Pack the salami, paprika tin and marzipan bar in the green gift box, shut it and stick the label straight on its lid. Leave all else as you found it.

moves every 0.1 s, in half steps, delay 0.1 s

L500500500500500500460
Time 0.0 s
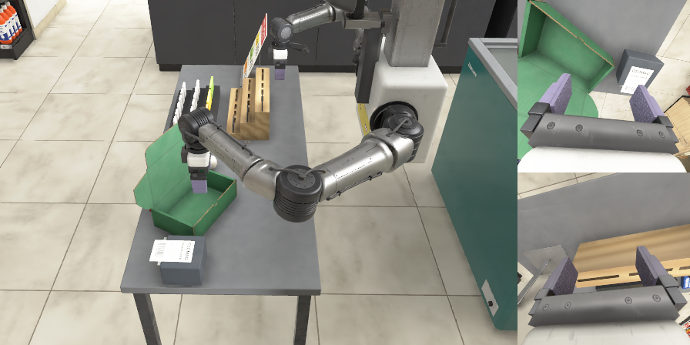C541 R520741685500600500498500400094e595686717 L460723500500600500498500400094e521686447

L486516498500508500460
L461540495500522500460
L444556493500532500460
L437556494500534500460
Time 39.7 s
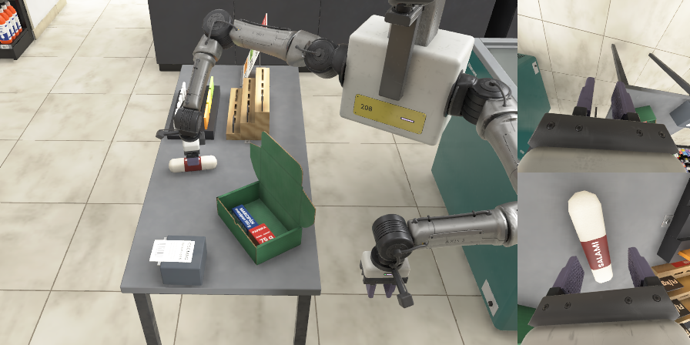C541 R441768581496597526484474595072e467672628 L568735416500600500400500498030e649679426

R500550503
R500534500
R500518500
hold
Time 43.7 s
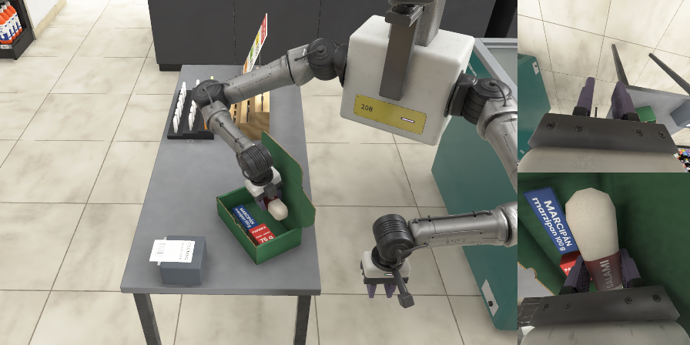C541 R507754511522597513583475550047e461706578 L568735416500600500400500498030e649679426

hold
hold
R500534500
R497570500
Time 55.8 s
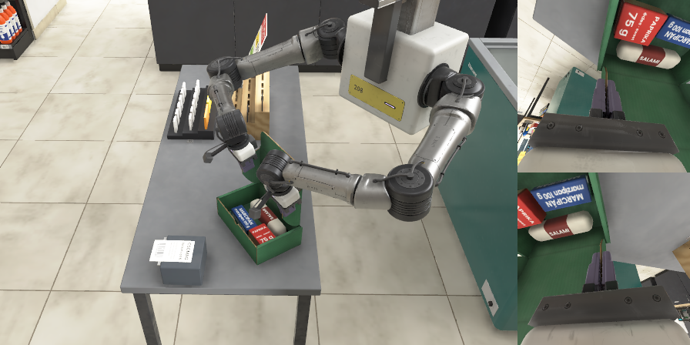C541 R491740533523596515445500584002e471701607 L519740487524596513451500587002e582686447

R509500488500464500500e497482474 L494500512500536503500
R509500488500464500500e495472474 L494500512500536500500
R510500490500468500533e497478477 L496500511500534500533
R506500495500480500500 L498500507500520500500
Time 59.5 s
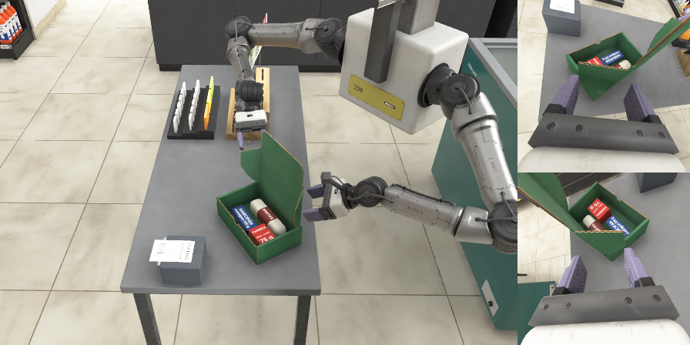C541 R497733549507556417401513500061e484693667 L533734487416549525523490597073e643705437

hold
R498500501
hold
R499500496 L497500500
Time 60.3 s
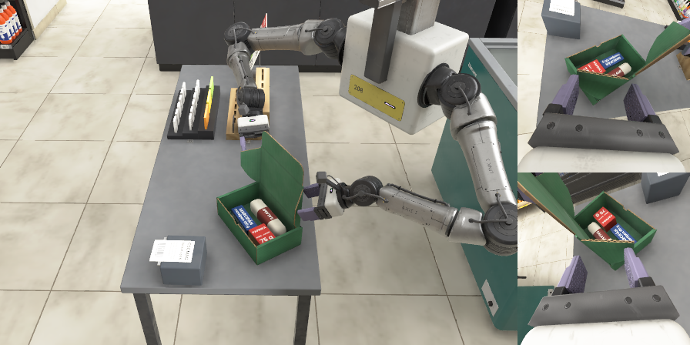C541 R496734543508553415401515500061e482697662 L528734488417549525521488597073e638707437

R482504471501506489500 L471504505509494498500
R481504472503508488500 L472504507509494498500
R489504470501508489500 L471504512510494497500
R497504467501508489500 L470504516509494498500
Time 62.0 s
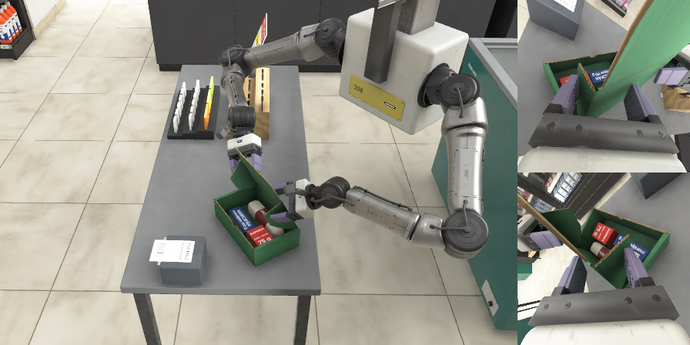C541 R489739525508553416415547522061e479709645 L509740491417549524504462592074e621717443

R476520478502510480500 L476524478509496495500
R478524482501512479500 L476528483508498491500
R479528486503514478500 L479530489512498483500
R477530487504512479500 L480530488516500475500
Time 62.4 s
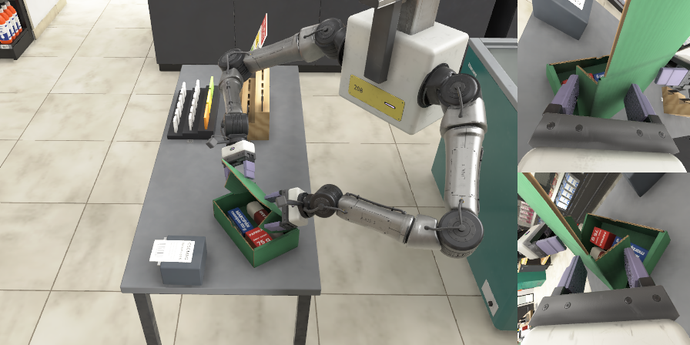C541 R484744521509553416425559530061e479712641 L505745487420553526499455589073e617715443

R477530487503508485500 L479528486518500471500
R479528489502502493500 L482522484516500472500
R481516505 L496512475511500481500
R484500522 L511506469
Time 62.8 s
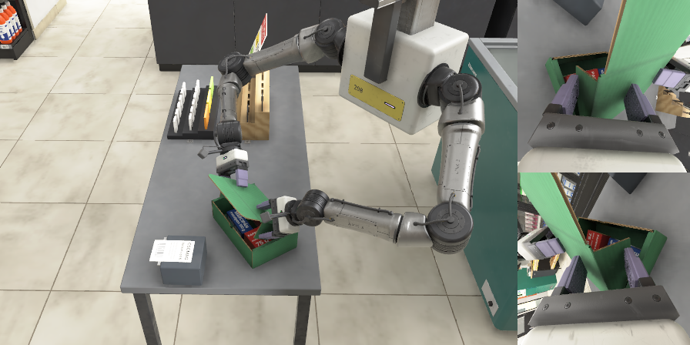C541 R480750519510554416430564533061e478712639 L501750484431564533491446584074e610709442

R493484531498502501500 L513518472503498495500
R503470533 L509534483504498492500
R510458533 L507546492504500492500
R513454530 L508550501
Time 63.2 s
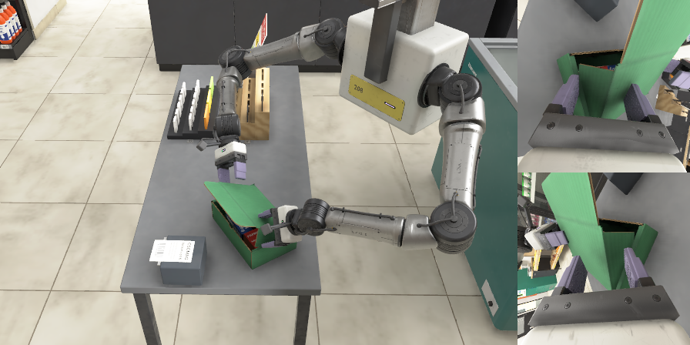C541 R480744526509553416430564533061e479708646 L503753479433565535489444582072e612709441

R513472520 L508552504
R507490509 L503514508
R503498500500498500500 L505482503497500502500
L510456503495500504500
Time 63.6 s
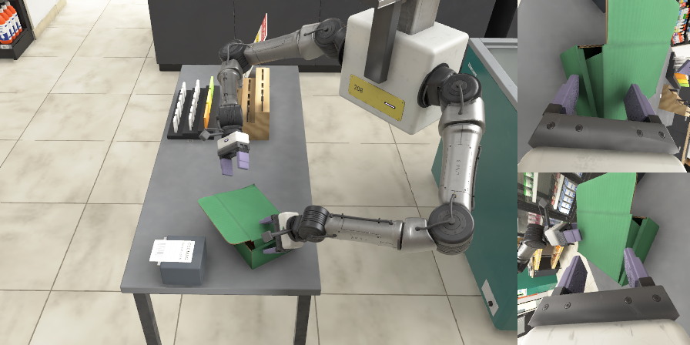C541 R481740529509553416430564533061e479706649 L505758480433566535488444582073e612711442

L511444501497500505500
L510442503497500505500
L510444503497500505500
L511448504497500505500
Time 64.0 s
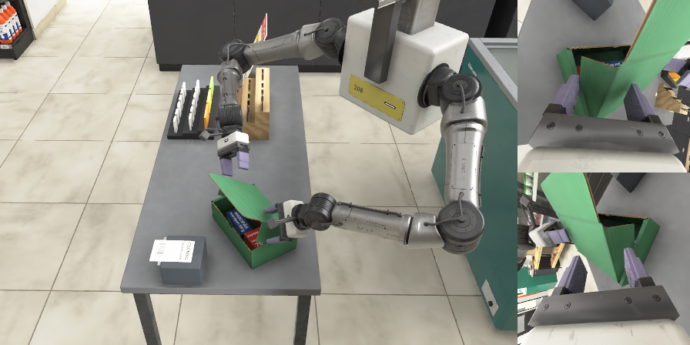C541 R481740529510553416430564533061e479706649 L507746481431564533490446584073e616706439

L507468502
hold
hold
hold
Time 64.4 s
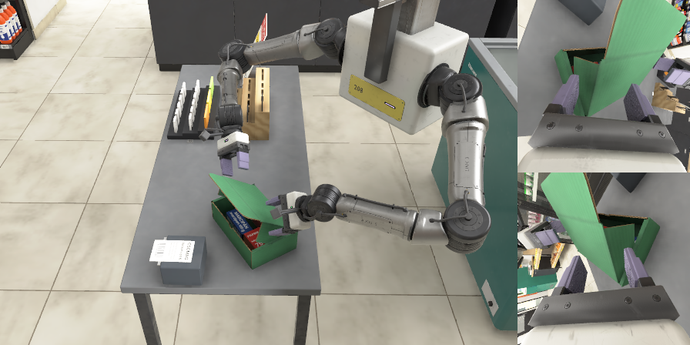C541 R481740529510553416430564533061e479706649 L508742481430564532490447584073e617704438

R529472488500492500500 L515470513
R560446473500484500500 L529442528
R578442457500480500500 L538432536
R581454447500480500500 L540436542
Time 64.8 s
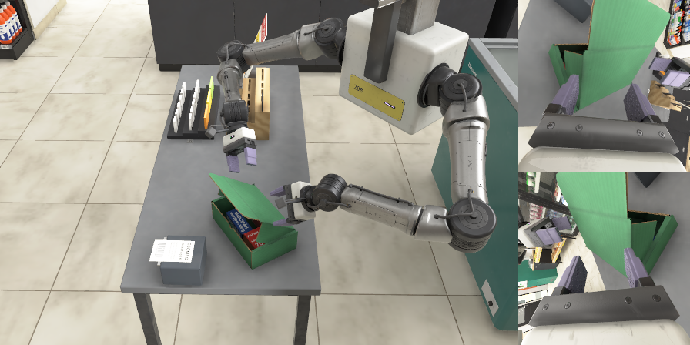C541 R492731524517554417427564526061e476705643 L513732486430564532490447584073e620701437

R577458442500482500500 L539442543
R574458442500482500500 L532450538
R569460446500484500500 L517470522
R560466456500486500500 L505490509
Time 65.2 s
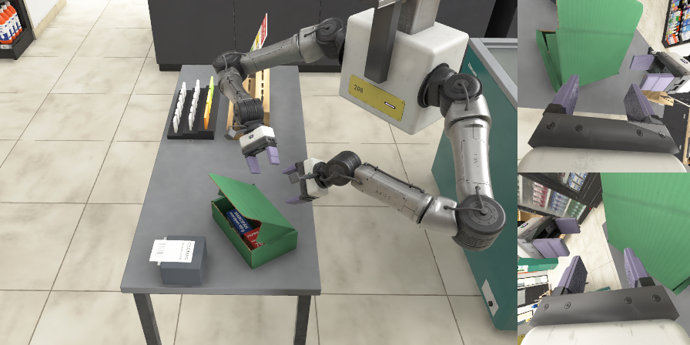C541 R508723511528554420424563516061e474708627 L520722493430564532490447584073e621698435

R536480477
R512494493
hold
L500500500
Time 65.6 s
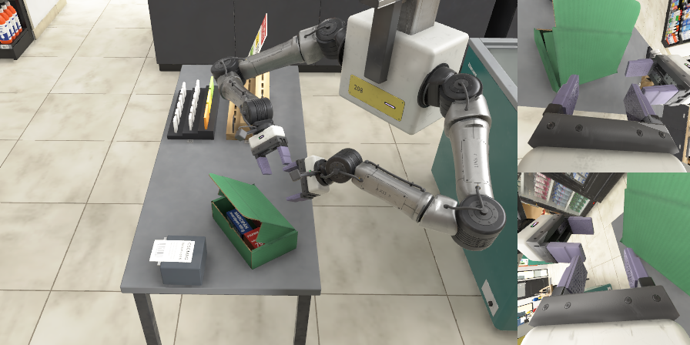C541 R512720508530554421424563514061e473708621 L520722494430564532491447584073e621698435

R500500500 B500500501
B502502510
B504505525
B506508542
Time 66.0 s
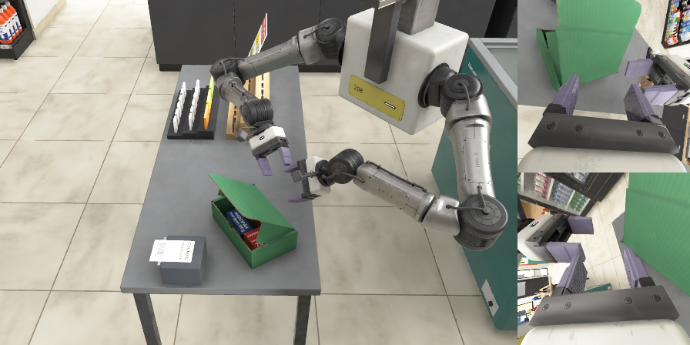C541 R514720505533554422423563511061e472708616 L522722490429564530488447584073e626698435

B509510556
B511511564
B512511566
B512510563
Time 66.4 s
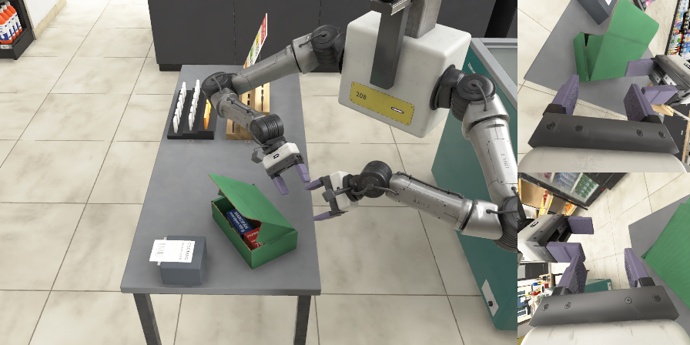C541 R529720483547554430423563497061e466708585 L539722470425564517473447580073e651698435

B510508554
B507506540
B504503523
hold
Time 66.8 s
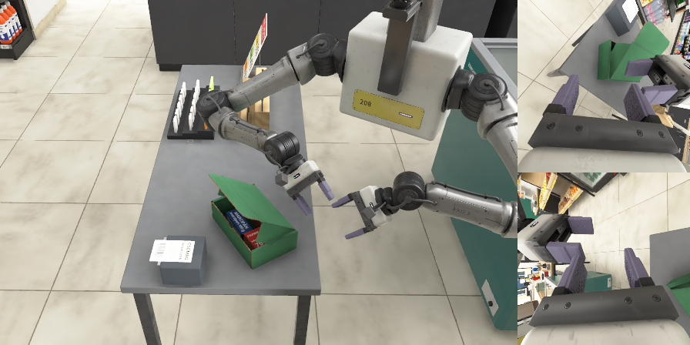C541 R541720469555554436424563487061e466708563 L553722458423564507463447576073e667698437

hold
hold
hold
hold
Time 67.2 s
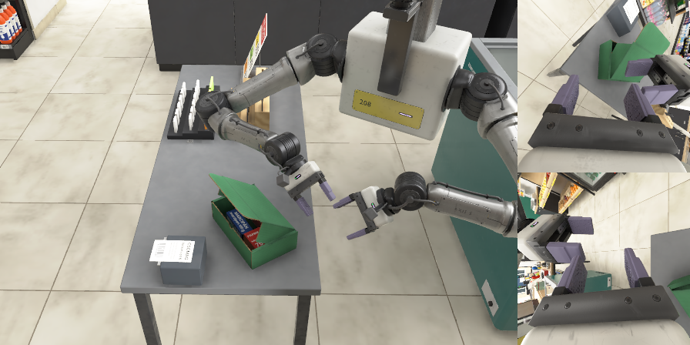C541 R540720470555554436424563488061e466708564 L552722459423564507463447576073e667698437

hold
hold
hold
R481500502506512495500
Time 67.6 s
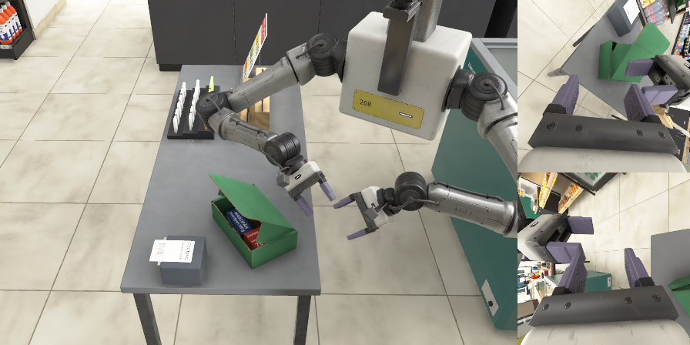C541 R540720470555554436424563488061e466708564 L552722458423564507463447576073e667698437

R462502507514524489500
R455502510517530486500
R457502510517530486500 L497504505
R459502509517530486500 L485524530508498497500
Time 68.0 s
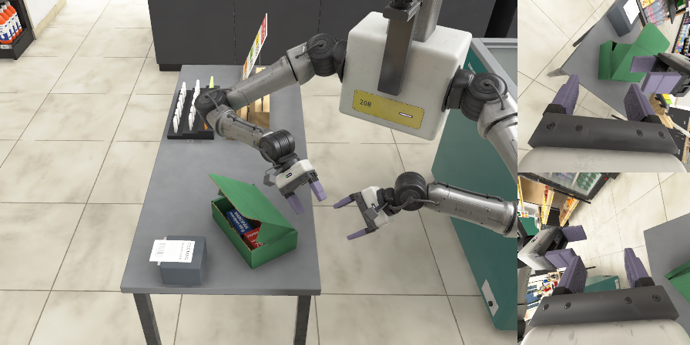C541 R532720472547556432430570510061e464708569 L552722459423564507463447576073e667698437

R457502510517530486500 L469546557513496495500
R455500515517530486500 L460554575517496492500
R458498515517530486460 L459554578517496492460
R463500514517530486460 L460550575515496493460
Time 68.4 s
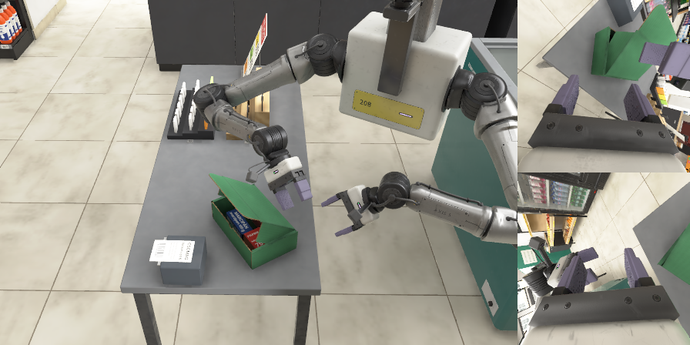C541 R522720474537561430442574534061e463707575 L544732473426567513458441569073e655708439

R464500516516530488460 L462550575515494493460
R462500517516530488460 L462548578517494492500
R462498517517528486460 L462546581517496492500
R465498517517528486460 L462546581517496492460
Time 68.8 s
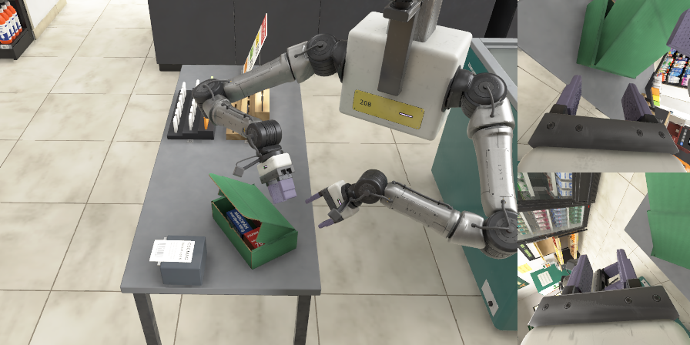C541 R515720478528566431459574554032e462705579 L536743490430569518452436560056e641720445

R464496518517530486500 L463548580517496492460
R466496519517530486500 L465546578517496492460
R468496520517530486500 L463546580517494492462
R469496519517530486500 L462550575518494491500
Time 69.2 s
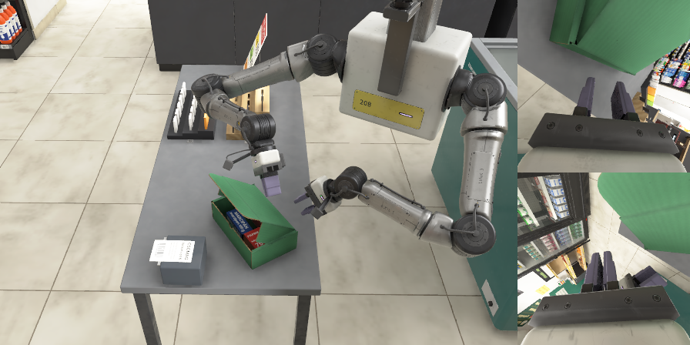C541 R507720482520573434481569570000e460703583 L528753507433570524446432550020e629731455

R469496519517528486500 L459556568520494490500e456546557
R469496519519528488500 L456558545523494490500e464538551
R470498521519530488500 L457556523523494490500
R472496519516530488500 L475534507513496495500
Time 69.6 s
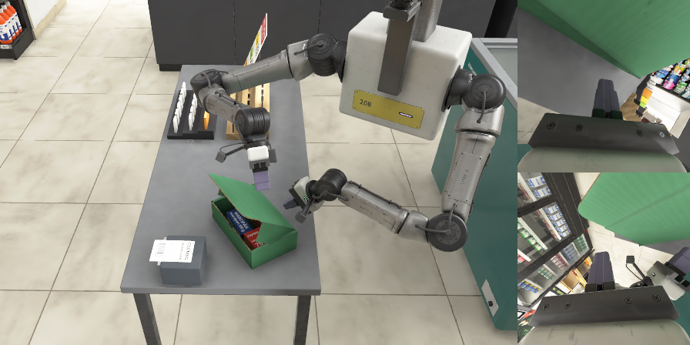C541 R501719486514579441504559580000e459700586 L519765518438571533439429536000e621738466

R474496518516530488500 L493512501
R474498518517530486500
R475498517517528486500
R475498517517528486500
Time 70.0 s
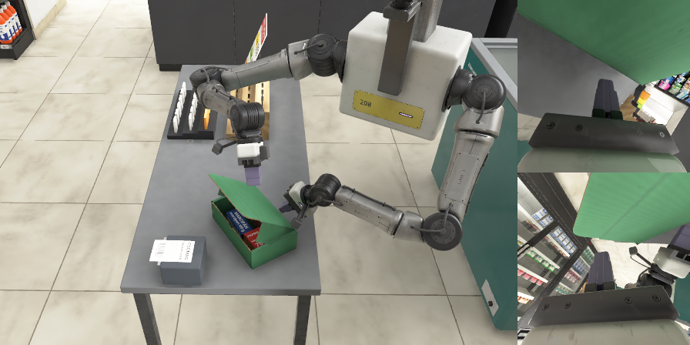C541 R495718490510585448528548583000e459698587 L518767518438571534438429534000e620739467

R475500517517530486500
R478502517517530486500
R480502516517530486500
R480502513517530486500
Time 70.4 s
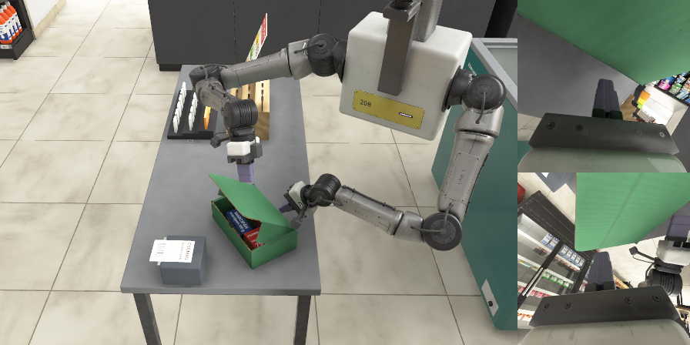C541 R490718494509590457550533580000e458696588 L518767518438571534438429534000e620739467

R480504513517528486500
R481506512517528486500
R482510509517530486500
R483512508517530486500
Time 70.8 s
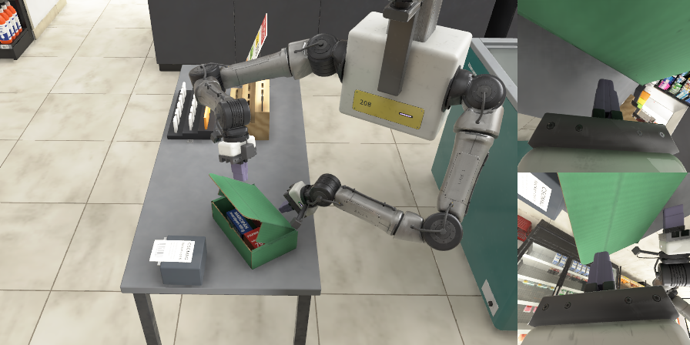C541 R486720497510594467570517570000e458696588 L518767518438571534438429534000e620739467

R485514507517528489500
R484518505519530488500
R487518503516528488500
R493512501509518493500
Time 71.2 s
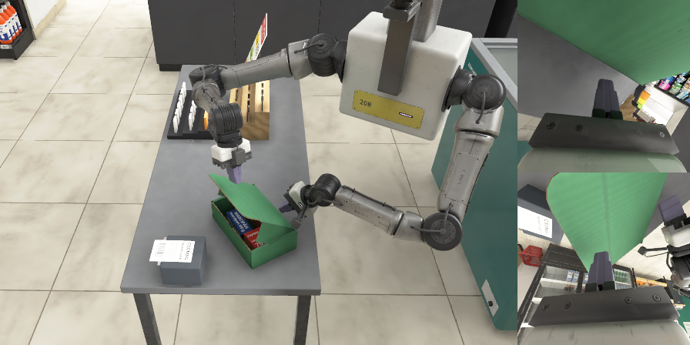C541 R483723498513596477584502554000e459697586 L518767518438571534438429534000e620739467

R498504501503506498500
hold
hold
R479516486 L493502495
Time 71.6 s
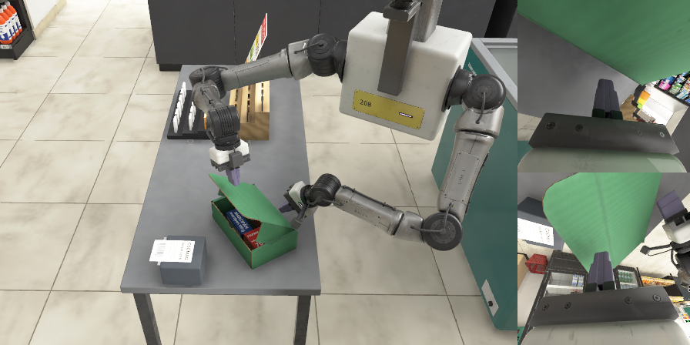C541 R482724498513597478586500552000e459697586 L518767518438571534438429534000e620739467

R461532472 L490506490
R455542469 L487508487
R461546472 L489508489
R466554479 L492504493
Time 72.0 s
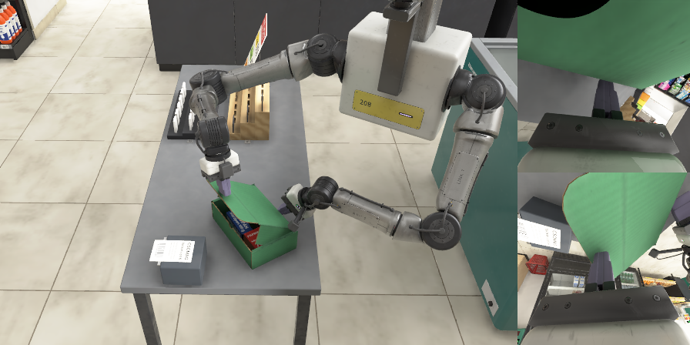C541 R474732492514597478585500552000e460700583 L516768515438571534438429534000e619738466

R471560482 L498500497
R476564486
R480564488
R481564489
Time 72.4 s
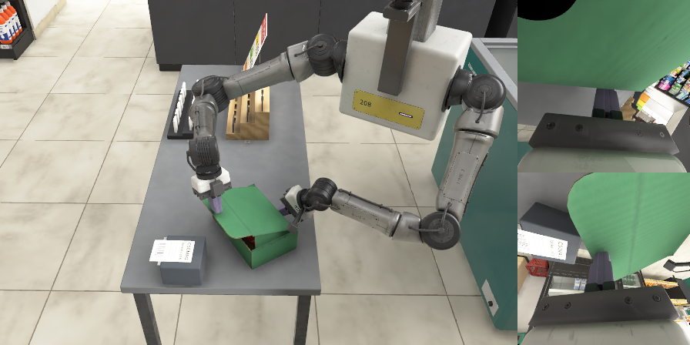C541 R469745489514597478585500552000e462705581 L515768515438571534438429534000e619738466

R485562491
R489558493
R493550495
R497540500
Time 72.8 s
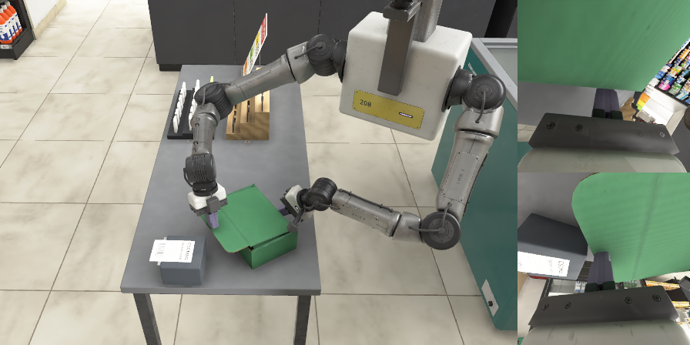C541 R466758487513597478585500552000e464710579 L515768515438571534438429534000e619738466

R501532502
R507530505
R511532507
R515532509
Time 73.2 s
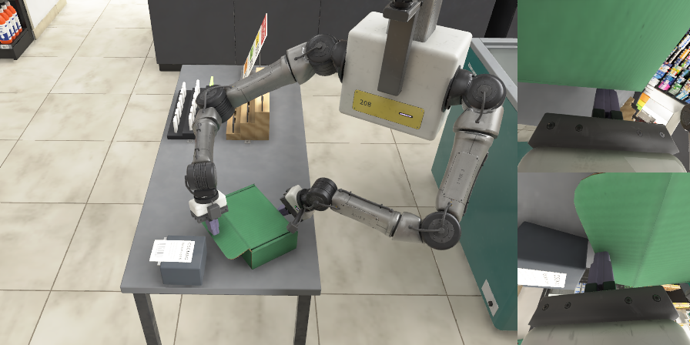C541 R467763488513597478585500552000e465712580 L515768515438571534438429534000e619738466

R520528512e502504509
R522524516
R525518516
R520500512
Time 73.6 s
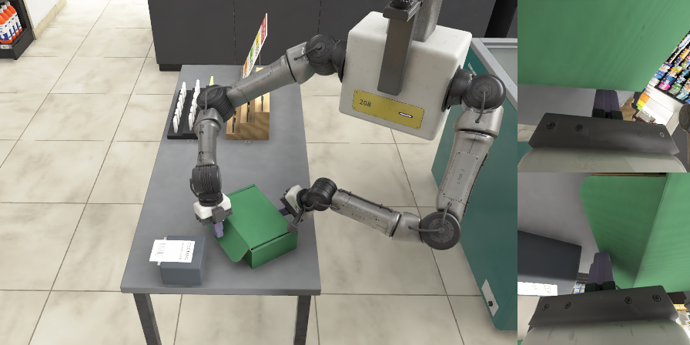C541 R470767490512597477585501552000e465713582 L515768515438571534438429534000e619738466

R511478507 L498500501500500500500
R507462502
R507460502
R515462506 L496500498
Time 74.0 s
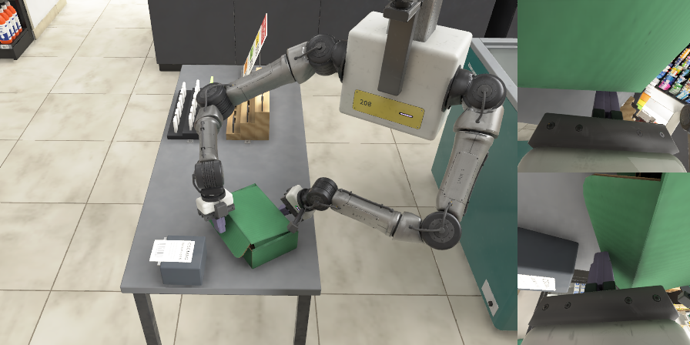C541 R471761491512597477585501552000e464711583 L516768515438571534438429534000e619738466

R520464510
R521464511
R521464511
R523468513
